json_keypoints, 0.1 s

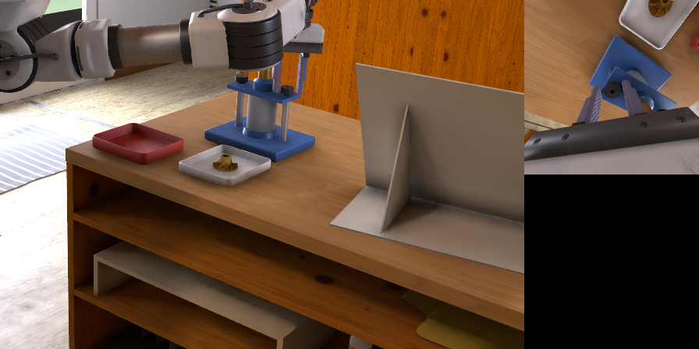R 777 94 133, 0 0 -100, -95 33 0, 35. Base. Camera -37 -1320 608, 44 81 -38, 89 -45 7
{"arm": {"points": [777.1, 93.4, 252.7, 802.7, 84.7, 132.6, 750.6, 102.6, 132.9]}, "base": [0.0, 0.0, 0.000]}

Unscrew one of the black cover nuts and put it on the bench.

{"arm": {"points": [777.5, 92.6, 252.7, 794.7, 73.2, 132.3, 758.2, 114.4, 133.1]}, "base": [0.0, -0.3, 0.000]}
